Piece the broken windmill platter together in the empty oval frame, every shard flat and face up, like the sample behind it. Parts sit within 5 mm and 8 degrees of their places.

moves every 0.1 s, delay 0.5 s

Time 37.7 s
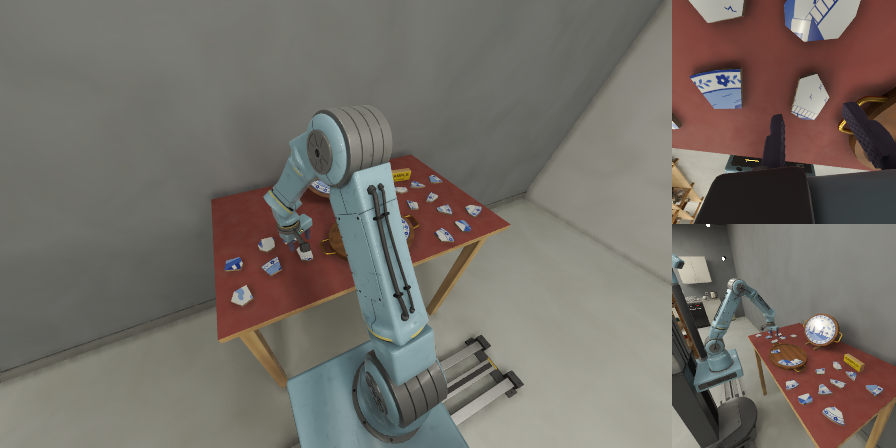C544 R465643370501600500561499579058e506534327

R457503487500479501500
R472503492500486501500
R487501497500493500500
R496500499500498500500
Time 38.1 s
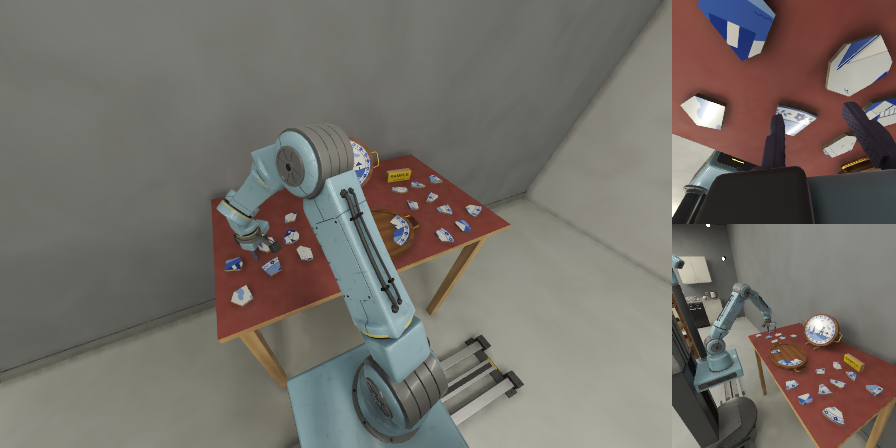C544 R437644362501600500519500598058e493541330

R500500500
hold
R500502500
R501509500
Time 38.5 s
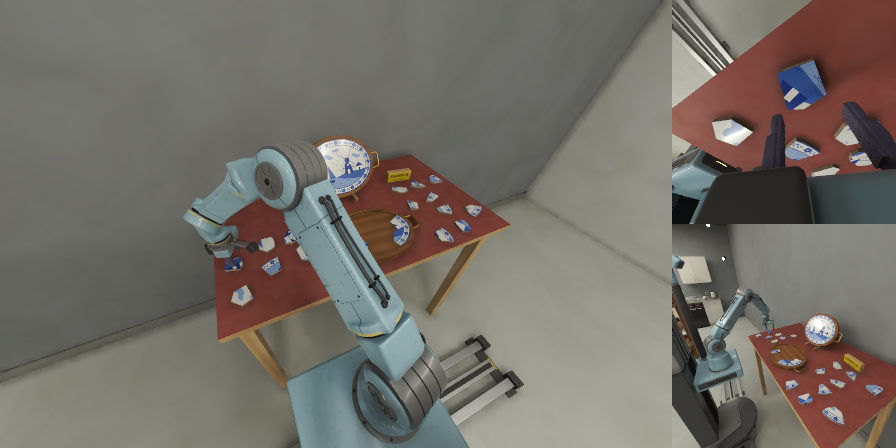C544 R420645358501600501491499600058e483549332

R501518501
R501519501
R500514500
R500509499
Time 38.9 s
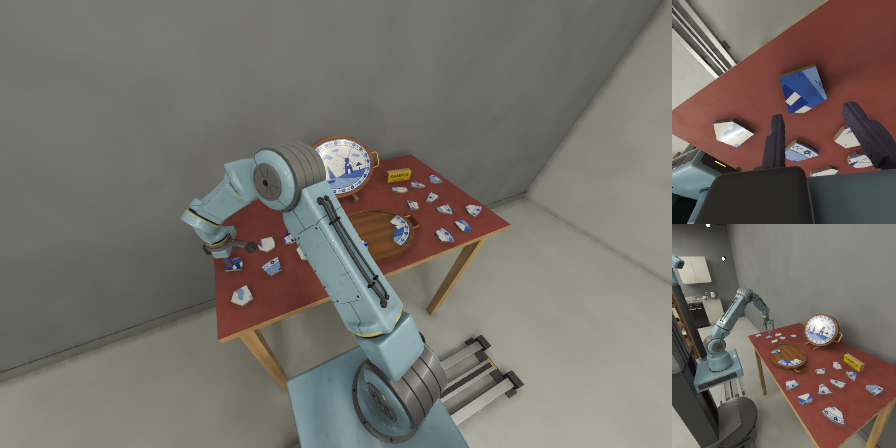C544 R420645358501600501490499600058e482549332

R500507500501500500490
hold
hold
hold
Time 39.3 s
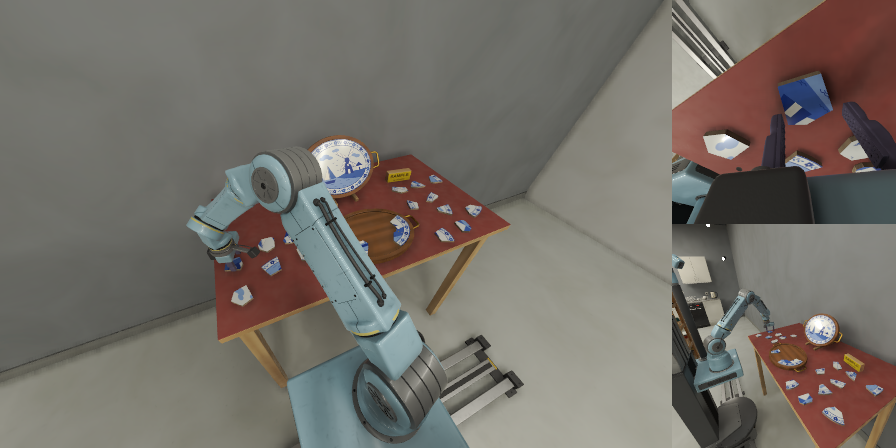C544 R420652358501600501490500600058e481552334

R500499500
R500494500500501500497
R502489501500502500500
R513487504500511500500
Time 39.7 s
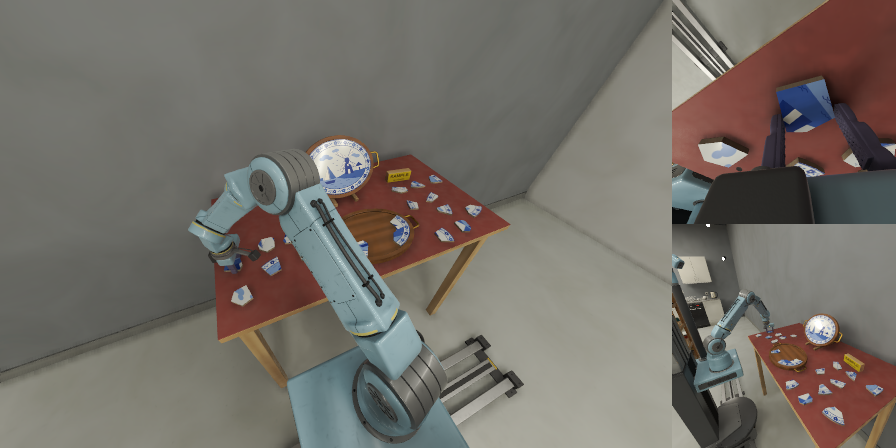C544 R420654358501600501490499600050e479553334

R527488509499522500500
R542488514500534500500
R553489517500542500500
R557490518500546500500
R559493519500546500500
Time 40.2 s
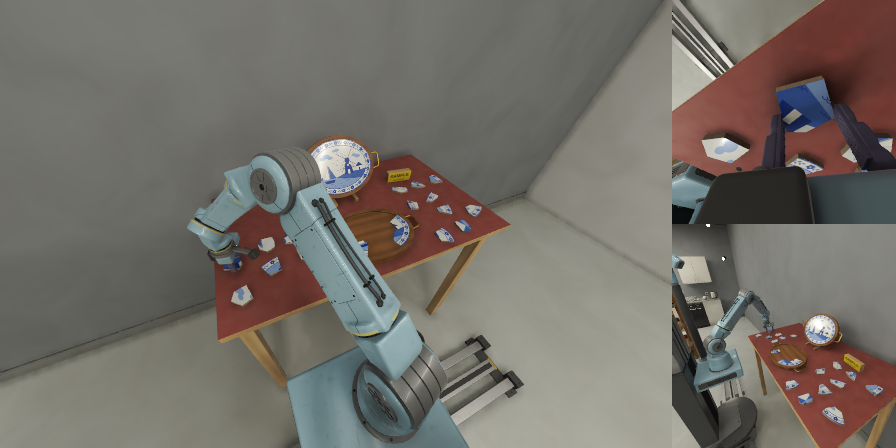C544 R421652358501600501492499600050e480552333

R559495519500547500500
R558495519500546500500
R559496519500547500500
R560497519500547500500
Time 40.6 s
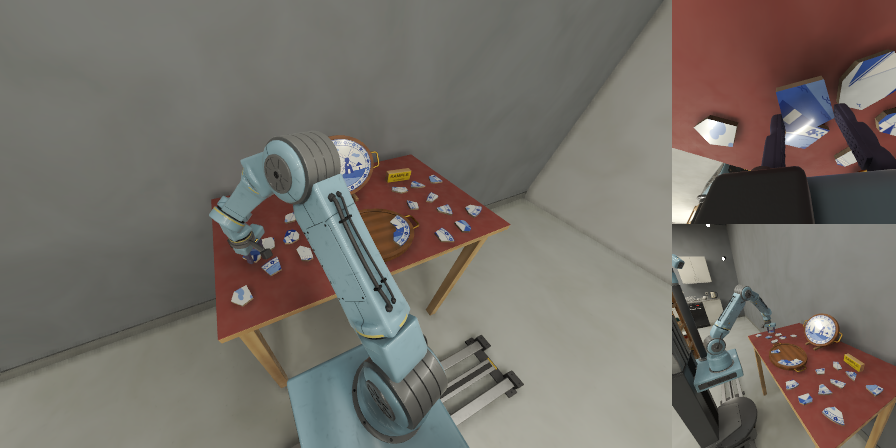C544 R438647363501600501539499592050e490543330

R558498519499545500500
R558499519499545499500
R560500519500546499500
R559500519500546500500
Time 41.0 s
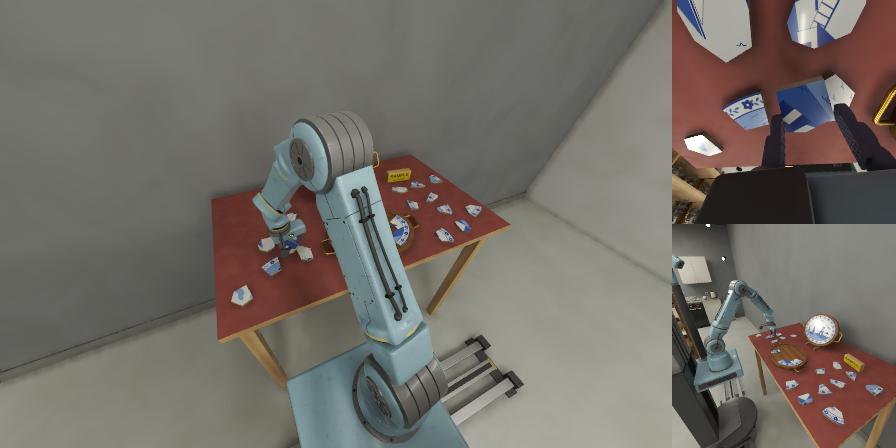C544 R464644371501600500590499544050e501536327

R558500519500546500500
R559501519500546499500
R558502519500546499500
R558503519500546500500
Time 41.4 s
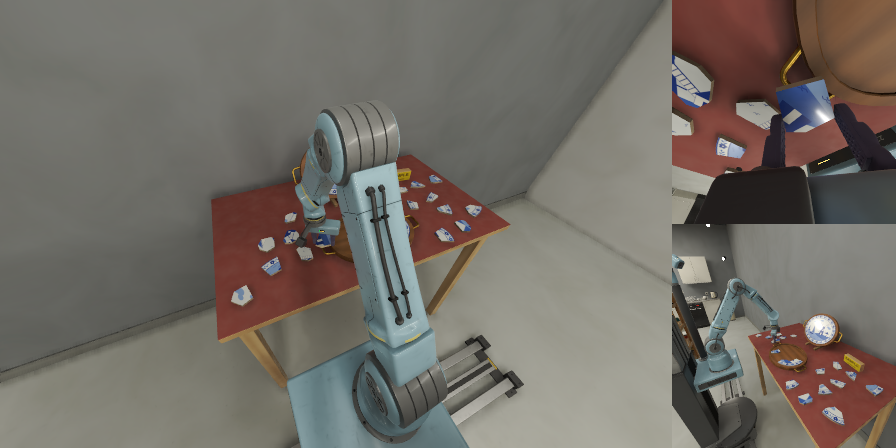C544 R490643379501600499597499475050e509533327

R557504518500544500500
R552505516500540500500e515512519
R539504512500531500500
R528503509500522500500
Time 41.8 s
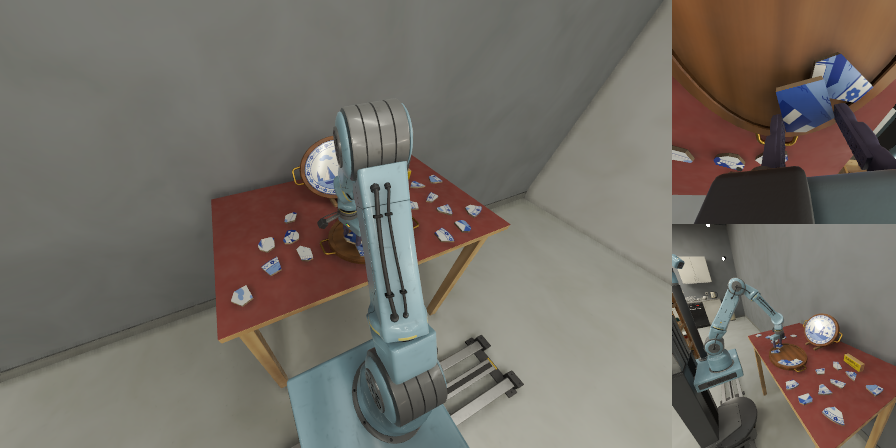C544 R516643387501600499556499417050e515534330

R512502504500510499500
R504501501
hold
hold
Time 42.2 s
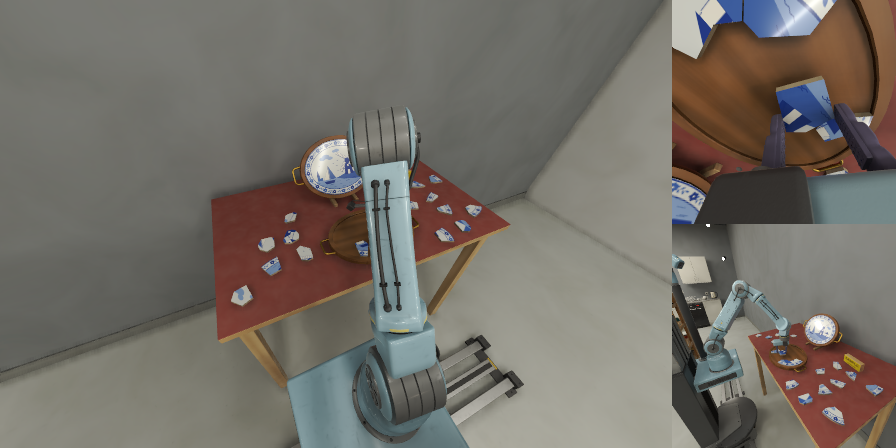C544 R540645394500600499493499400050e521539338

R498502500500498500500
R497505500500496500500
R498507500
R500507500
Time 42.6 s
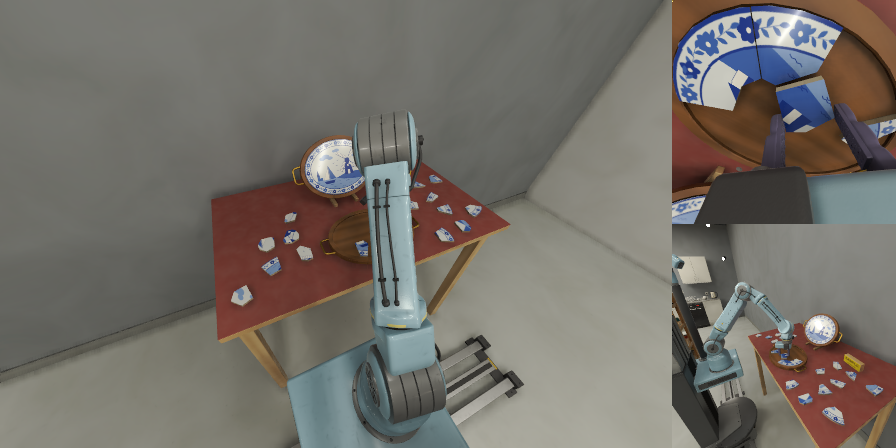C544 R548646397500600499472499404050e522541342

R501506500
R501506500
hold
hold
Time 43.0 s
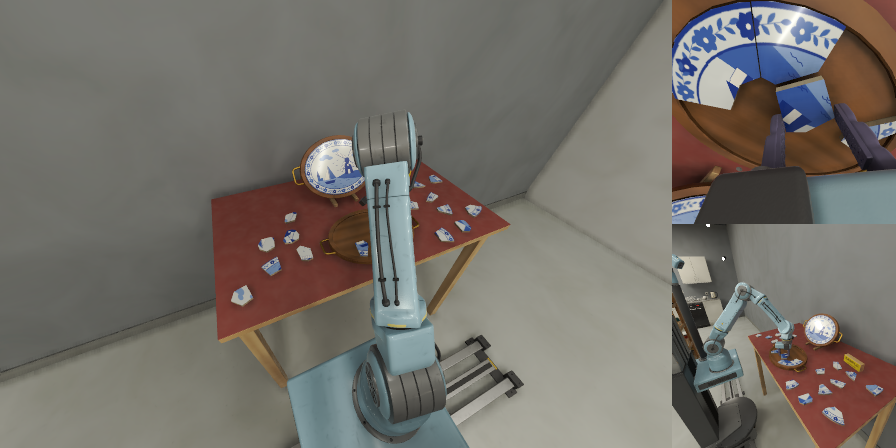C544 R548647397501600499475499403050e522541342

hold
R500500501500500500504
hold
hold
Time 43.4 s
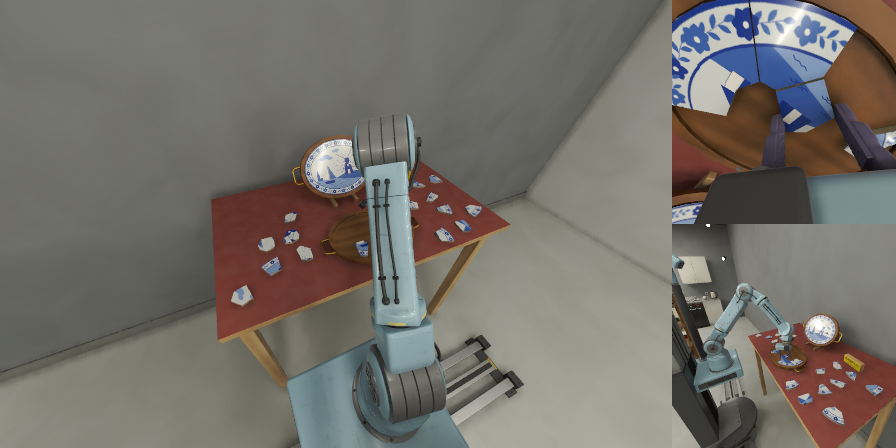C544 R548650397501600499476499403050e523543344

hold
R501498500
R501494500
R493490498500498500508
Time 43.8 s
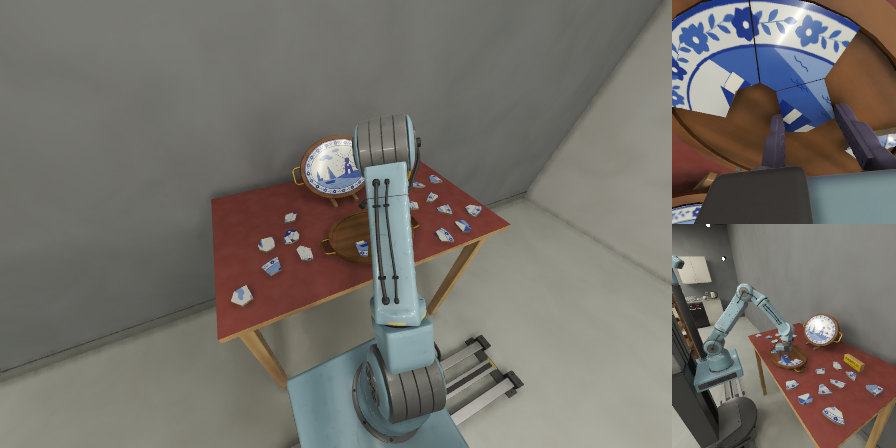C544 R548650397501600499476499403053e523543344

R480489495500494500500
R465489490500491500500
R452491485500488500500
R444493482500486500500
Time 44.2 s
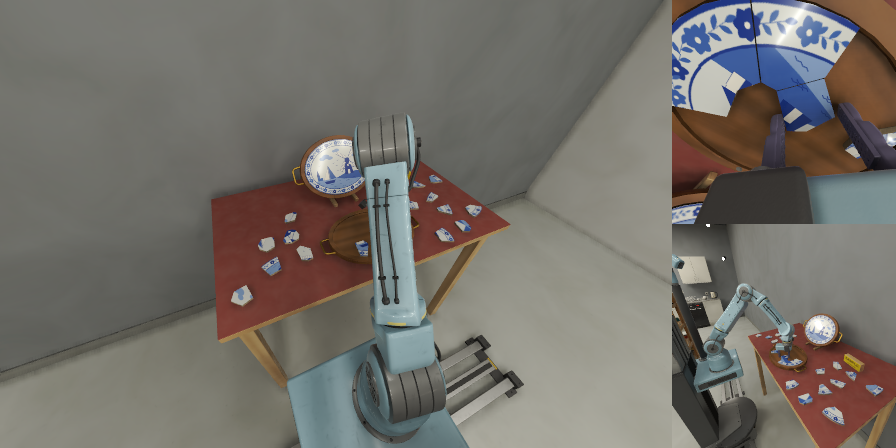C544 R548649397501600499476499403054e523543344

R440495481500485500500
R441497481500485500500
R441498481500485500500
R442499482500486500500
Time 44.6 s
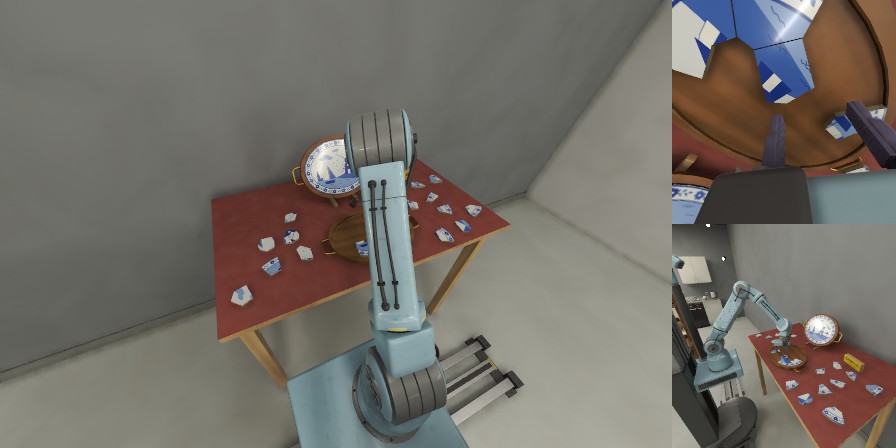C544 R537645394501600499486499401062e519539339

R440500481500485501500
R440500481500485501500
R440501481500485500500
R442502482500486500500
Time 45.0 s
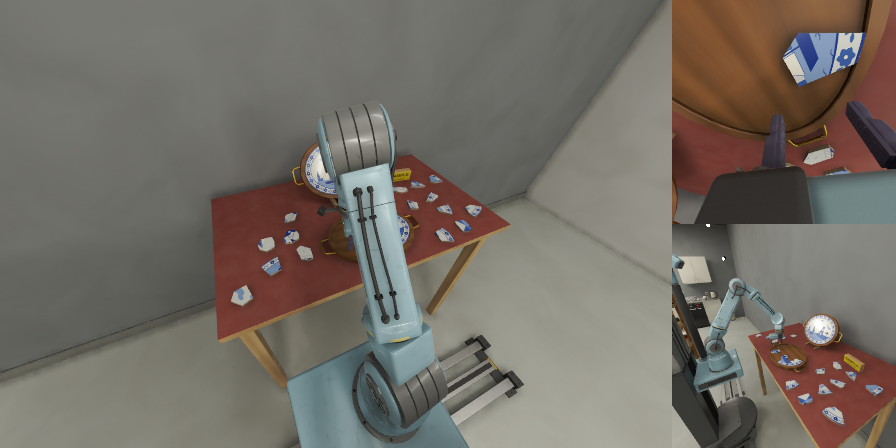C544 R511643386501600500509499400062e509535329

R442503482500485500500
R444504482499486500500
R444504482499486500500
R454504486500488501500
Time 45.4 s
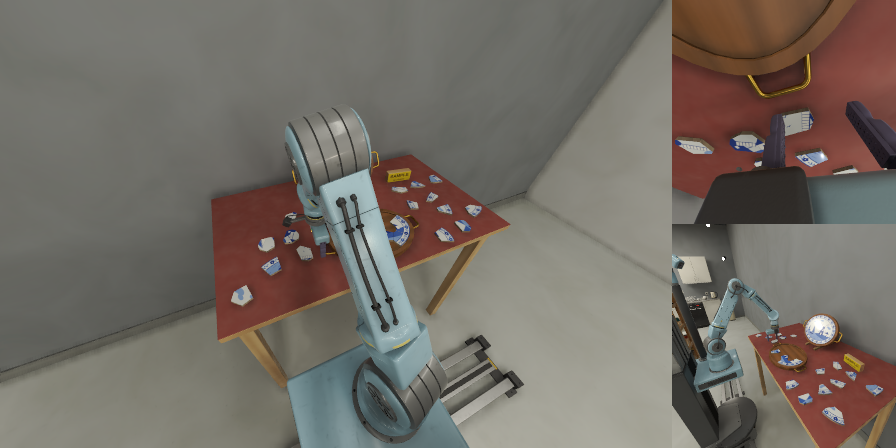C544 R485643378501600500531500405062e499534323

R467504489500492501500
R481502494500495500500
R492501498
hold
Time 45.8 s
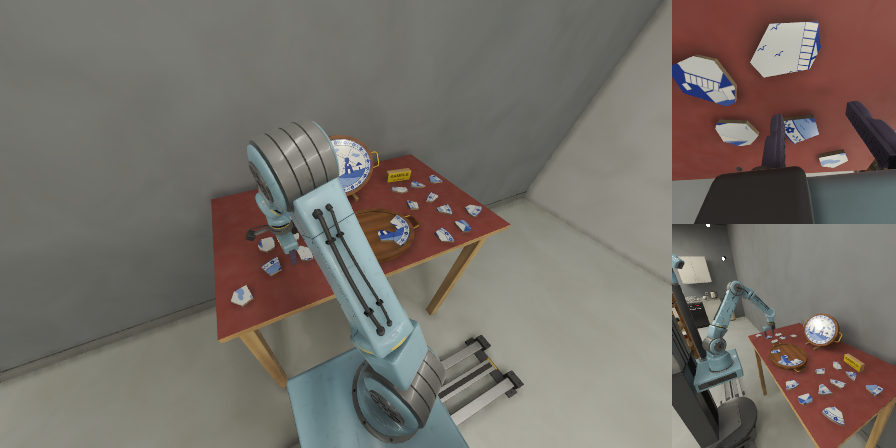C544 R459644370501600499551499414062e488537318

hold
hold
R500508500
R500516501
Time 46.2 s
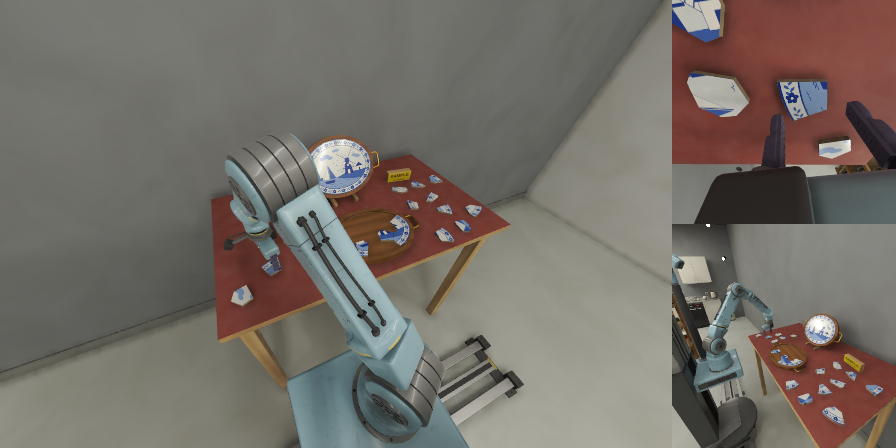C544 R446645366501600500561499421062e481540317

R500517501
R500514500
R500510500
R500506500500500500489
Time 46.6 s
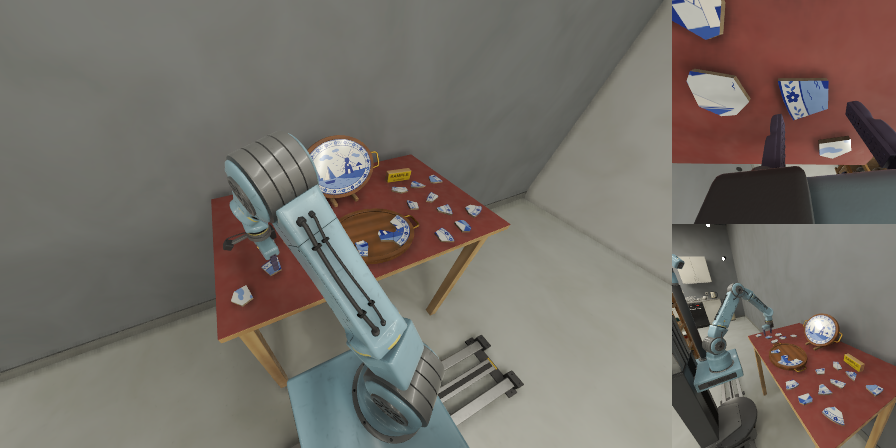C544 R446646367501600500561499420062e481540317

hold
hold
hold
R500499500
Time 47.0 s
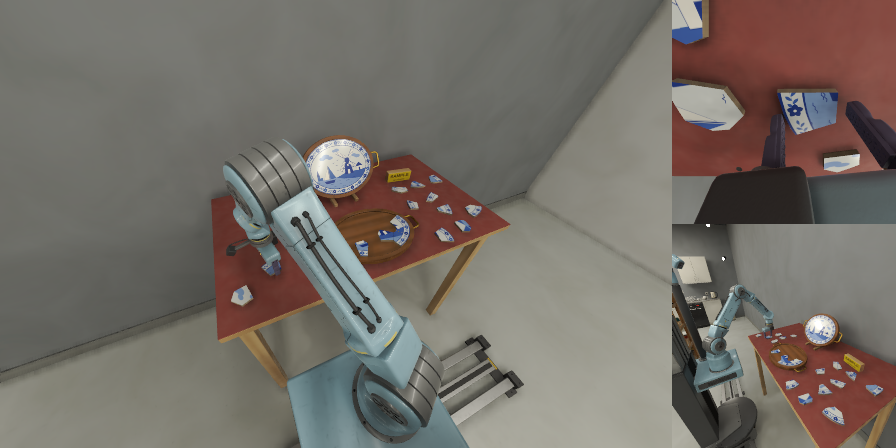C544 R446653367501600499561499420062e478544319

R500494500
R502489500500498500500
R513486500500489500500
R526486501500477500500
R542486502500466501500
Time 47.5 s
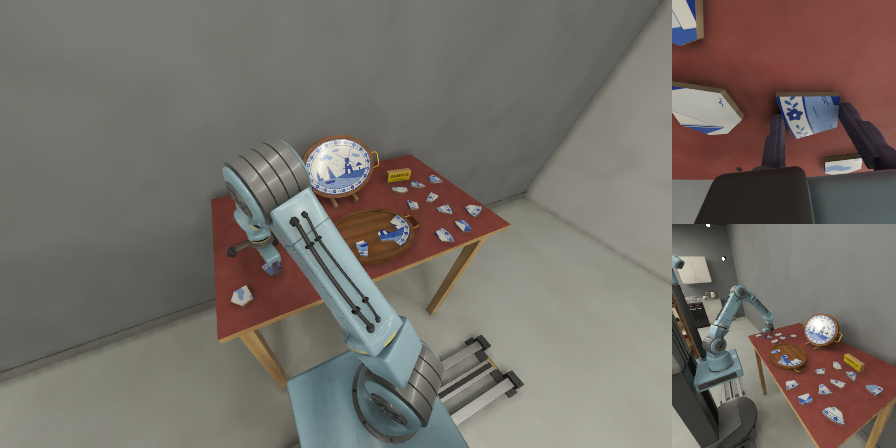C544 R446654367501600499561499420054e478544320

R553487502500458500500
R556490502500455500500
R555493501500455500500
R556495501500455500500
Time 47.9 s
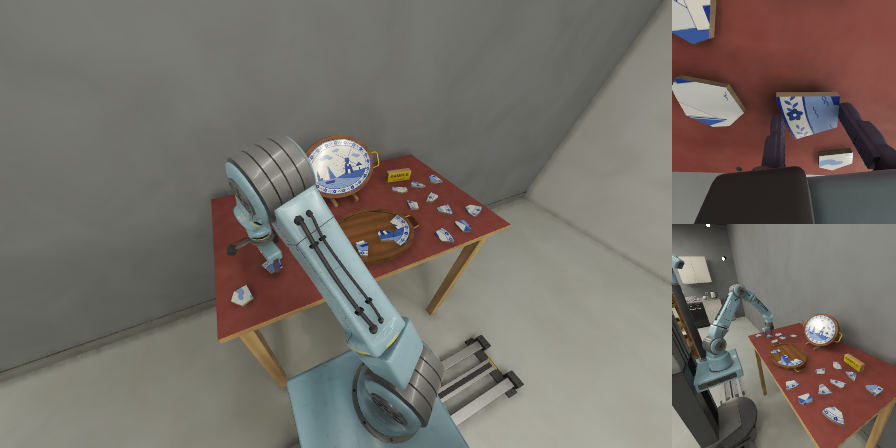C544 R449650367501600500566499425054e481542319

R553496501500457500500
R552498502500459500500
R553499502501458500500
R552499501501459499500
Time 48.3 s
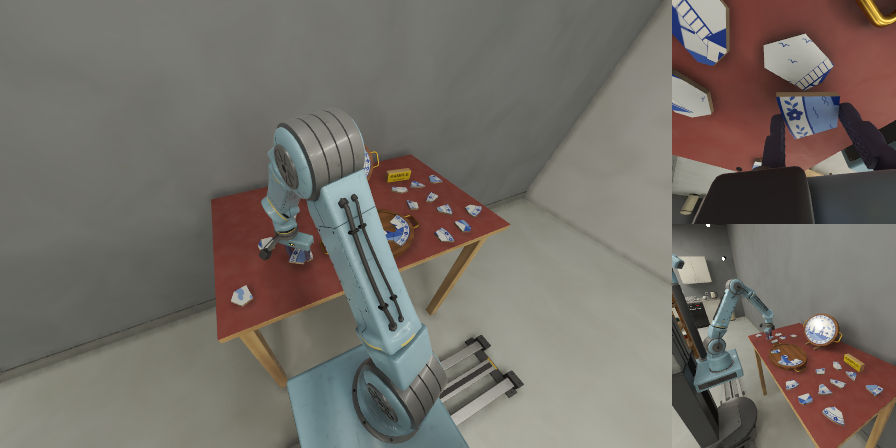C544 R469644367500600500597500475054e498533321

R550500501500460499500
R551501501500459499500
R552503501500459500500
R551504501500459500500
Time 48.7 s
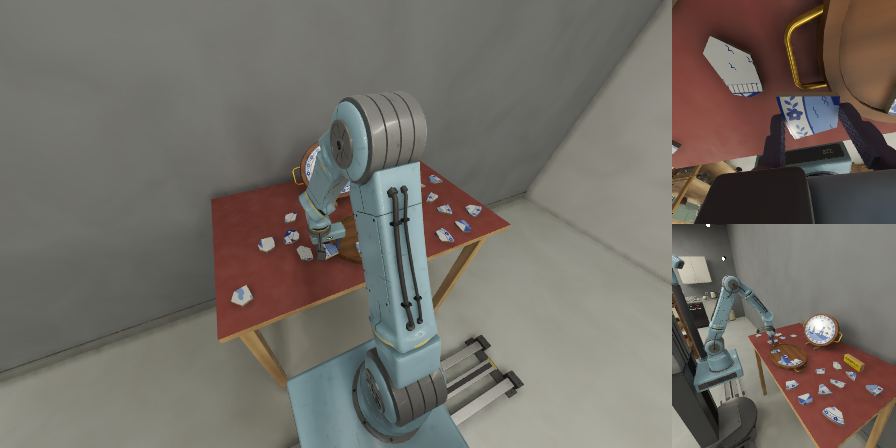C544 R493643367500600500592500539054e516529321

R545505502500465500500
R534505501501473499500
R521503500501482499500
R509501500500492500500
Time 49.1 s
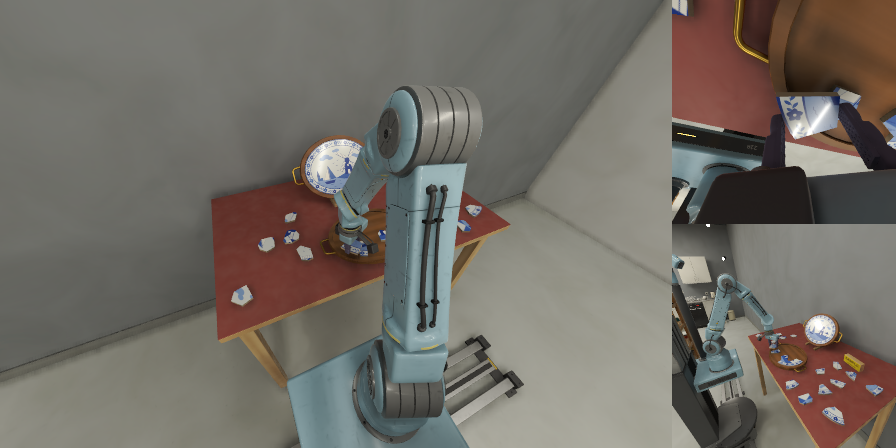C544 R516643368501600500552500586054e531527321

hold
hold
hold
R500503501500500500500
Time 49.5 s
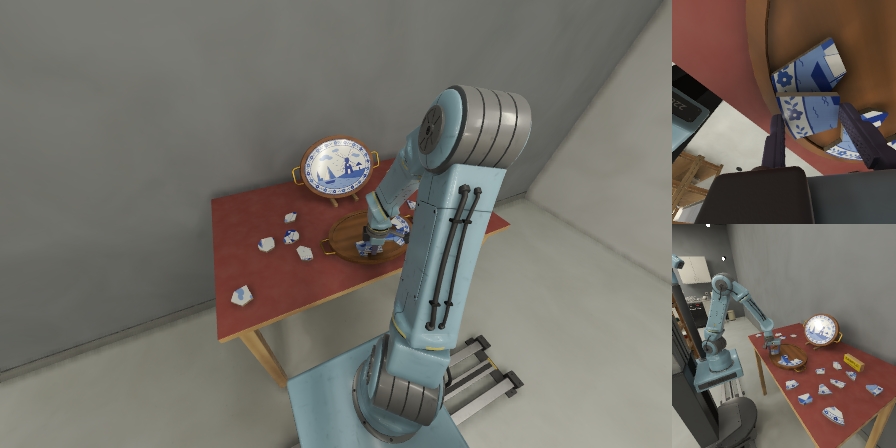C544 R535645368501600500501500600054e543528321

R499506501
R499507501
R500507500
R499506499
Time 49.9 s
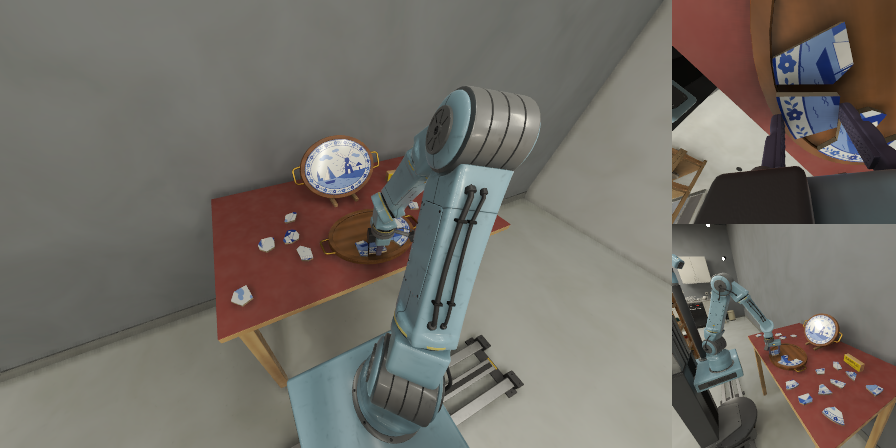C544 R538645368501600500494500600054e545528321

R498504498
hold
hold
hold
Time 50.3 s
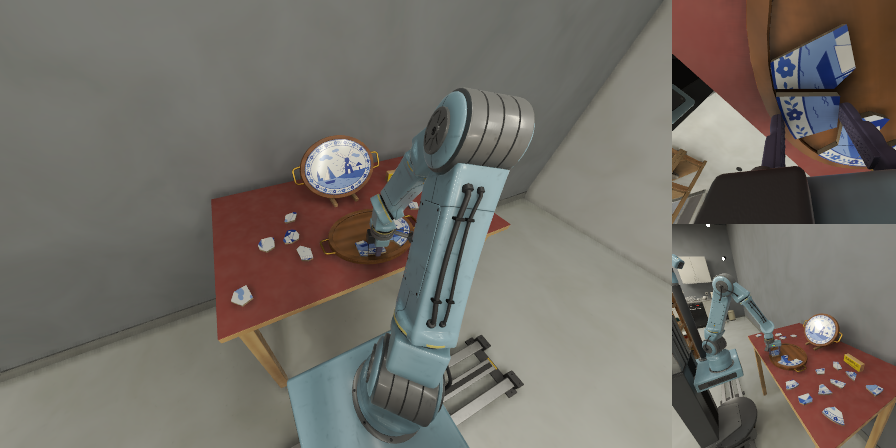C544 R537648368500600500494500600054e545529323

R500500500500500500504
hold
R500498500
R500494499
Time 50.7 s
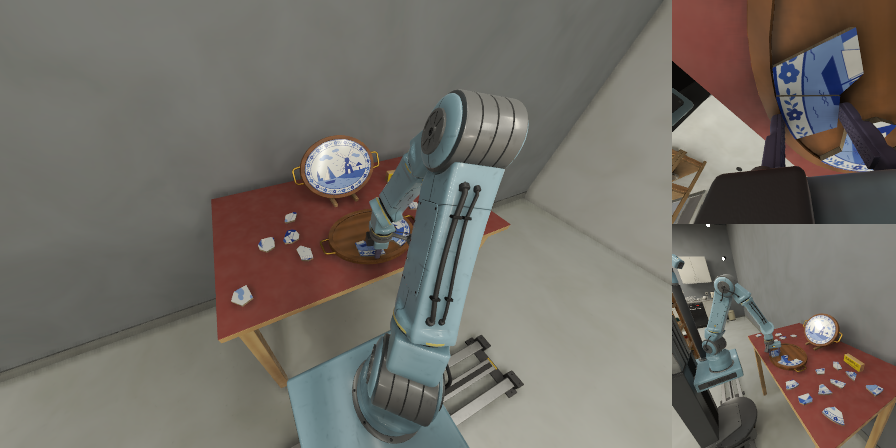C544 R537649368501600500494500600054e545530324

R507490502500503500495e507497493
R519489508500509500500e511498494
R534490516500516500500
R546491522500522500500
R555493526500527500500
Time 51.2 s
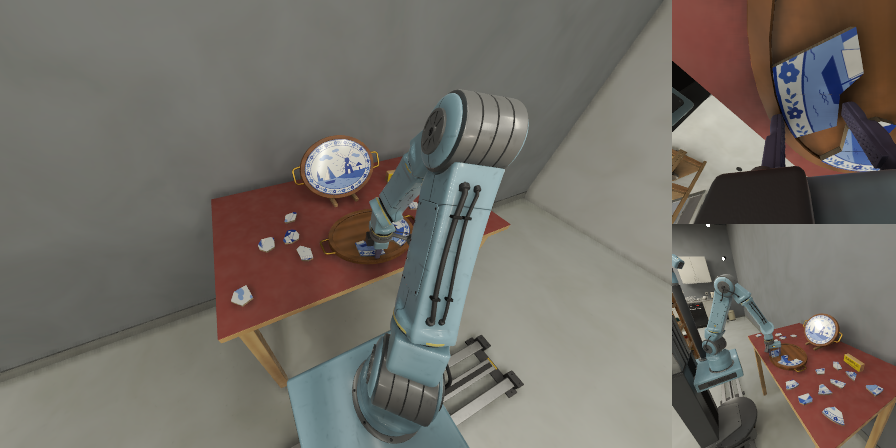C544 R537649368501600500494500600058e545530324

R557496526500528500500
R556498526500527500500
R558499526500527500500
R558500526500527500500
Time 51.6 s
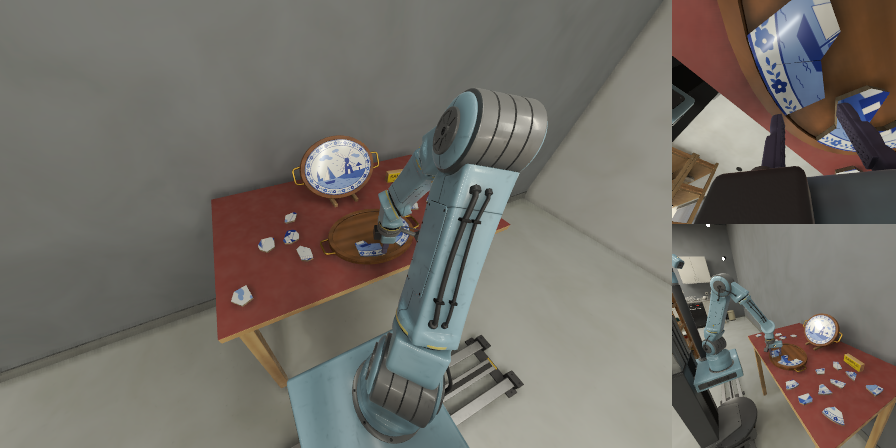C544 R545645371501600500507500600053e549529322

R555501526500526500500
R557502526500527500500
R556503526500527499500
R556504526500526499500
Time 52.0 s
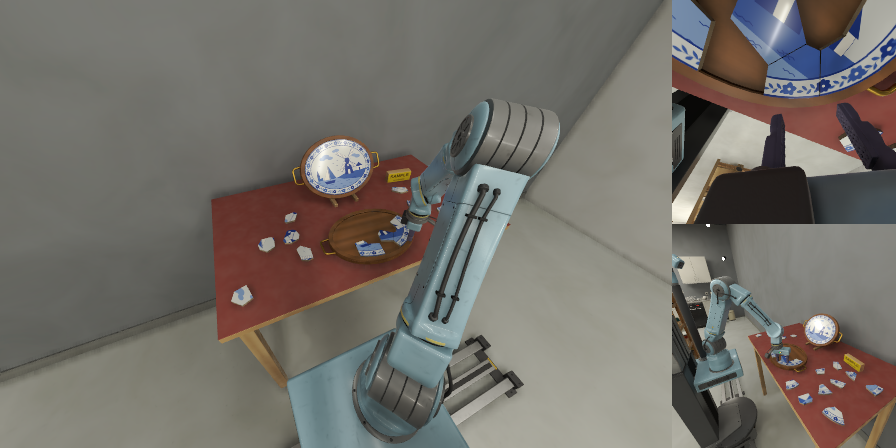C544 R569643382500600500546500589053e558534326

R553505525500525500500
R545505520500521500500
R532504514501515499500
R518502509501509499500
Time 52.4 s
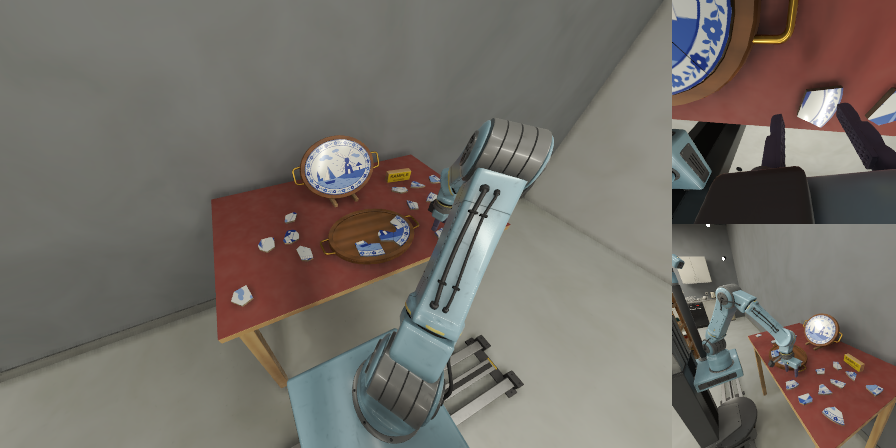C544 R595643393500600500578500562053e568543334

R507501504500504500500
hold
hold
hold
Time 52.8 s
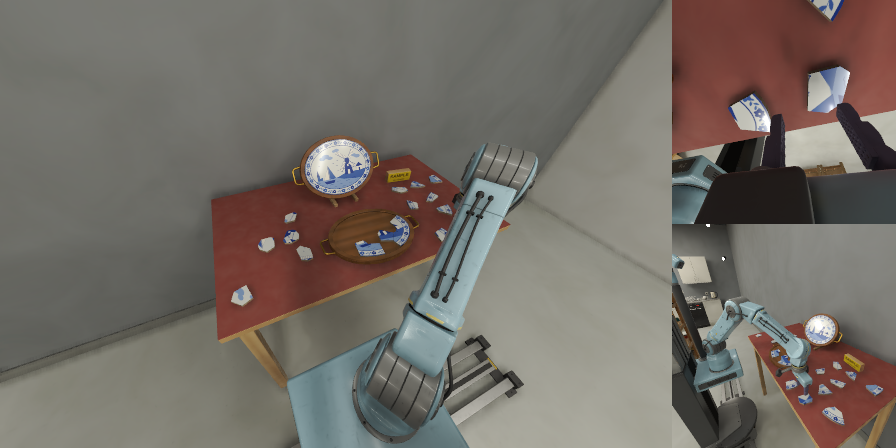C544 R618645403500600499596500529053e577557343

R500508500
R501516500
R501518500
R500514500
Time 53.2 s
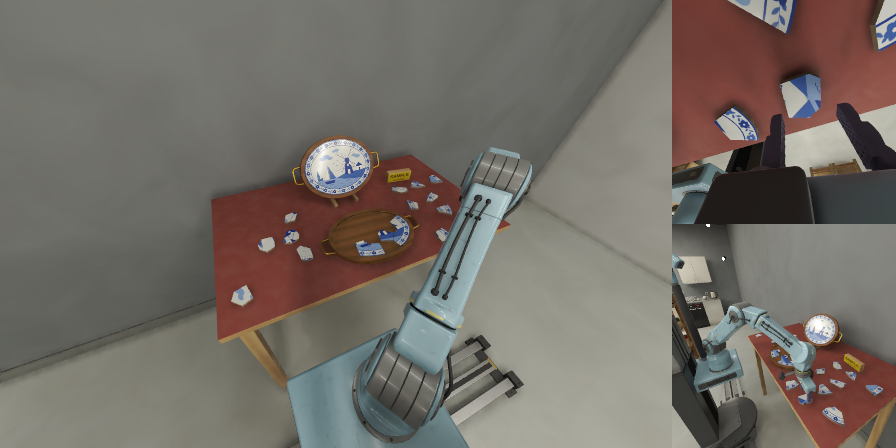C544 R623645406500600499598500521053e580561345

R499510499
R500506500500500500489
R500502500
hold
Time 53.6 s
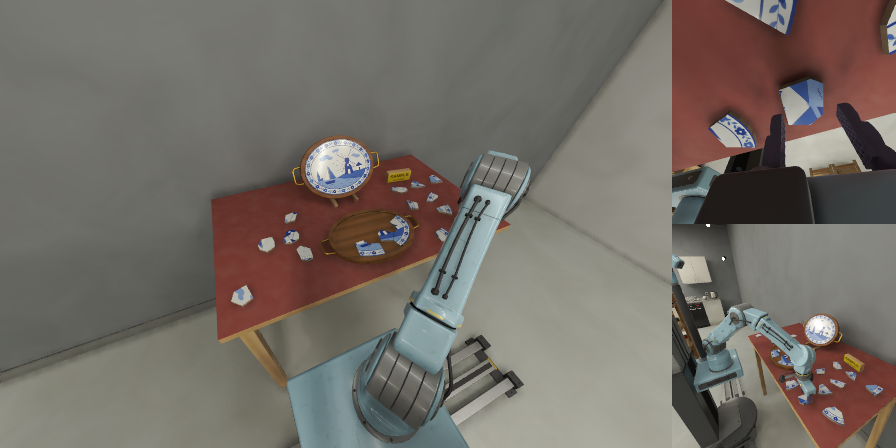C544 R623650405501600499598500521053e580562346

hold
R500499500
R500494500
R498488500500501500497
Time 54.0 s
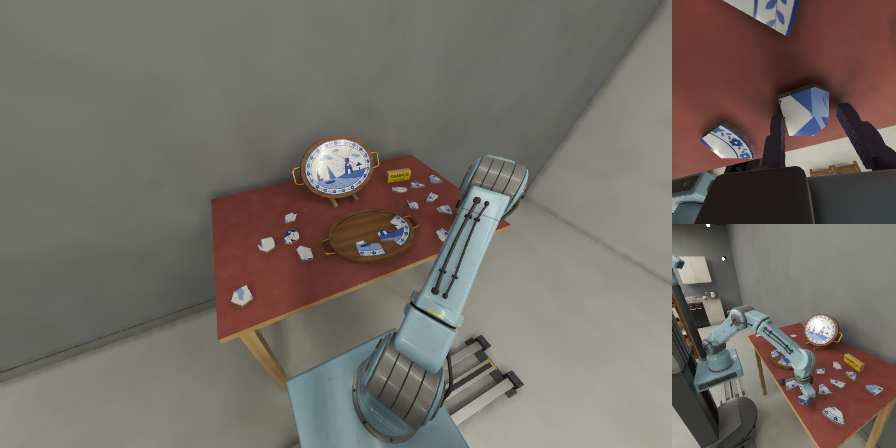C544 R623654405501600499598500521051e581564347

R488485498500507500500
R475486496500515500500
R459486494500524500500
R448488493500530500500
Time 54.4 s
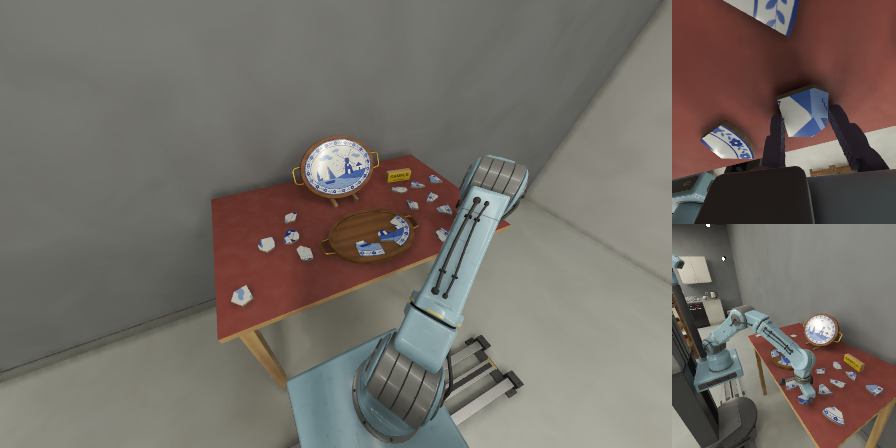C544 R623654405500600499598500521044e581564347

R443490492500532500500
R441493491499532500500
R441495491499533500500
R442497491500533500500
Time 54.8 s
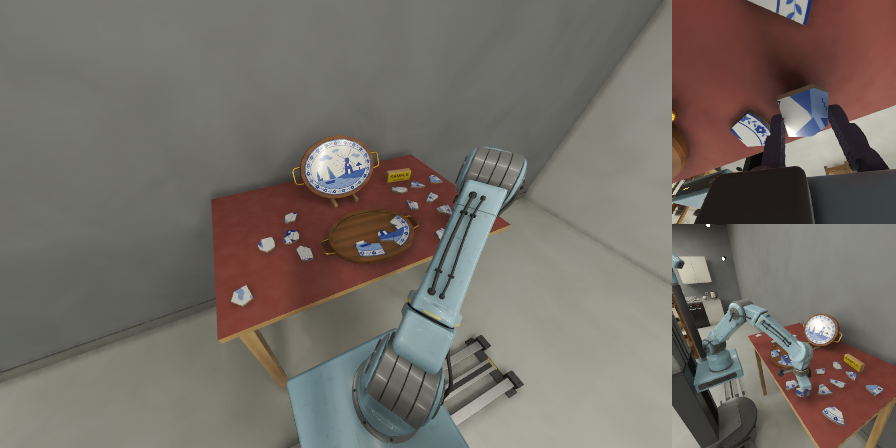C544 R615647404501600500600500505044e576559346

R442498491500532500500
R441499491499532500500
R442501492499532500500
R443503492500532500500
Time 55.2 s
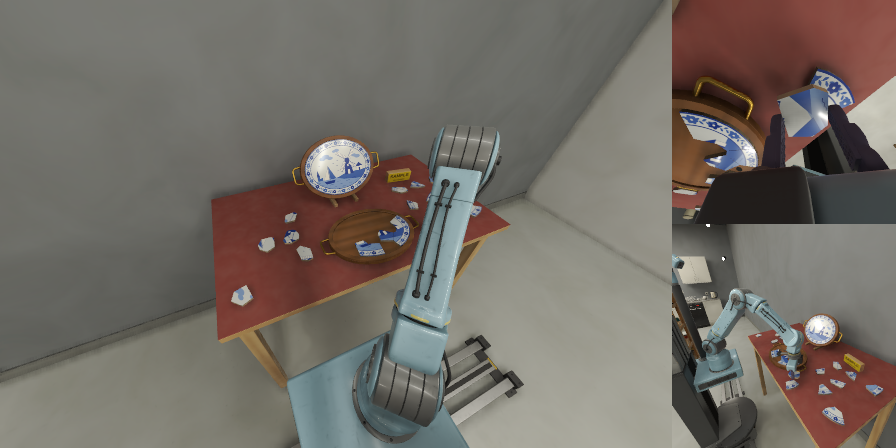C544 R589643401501600499590499457044e558547344

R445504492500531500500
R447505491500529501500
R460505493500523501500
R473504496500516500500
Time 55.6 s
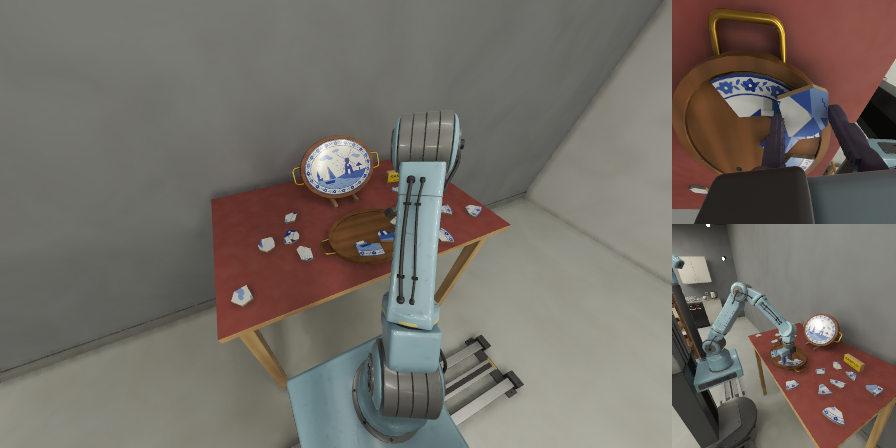C544 R563643397501600499558499419044e538540341

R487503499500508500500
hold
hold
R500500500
